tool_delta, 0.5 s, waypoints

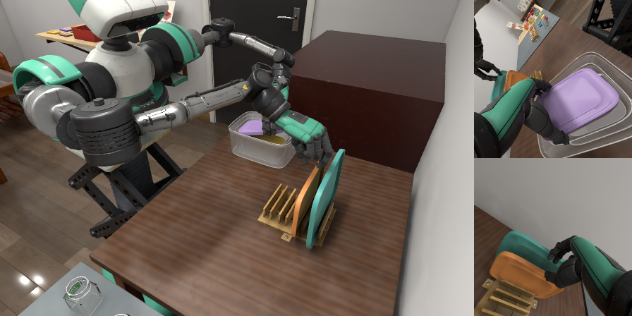R 180 418 577, 23 97 -12, 83 -26 -49, 22, tips 15 28 125, 24 65 125, 6 65 125, -10 40 66, -21 39 60. L 125 506 915, 14 99 -9, 46 1 89, 96, tips 15 13 122, 21 -109 123, 4 -108 124, -12 -104 122, -28 -102 103. Base. Camera 1427, 0 58 81, 100 0 0

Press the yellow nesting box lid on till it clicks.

R509490538500499498499t500500500i500499500m500500500r500500500l500500500 L496499500497505504496t500494502i500509503m501502500r500503501l500500500 B500500500
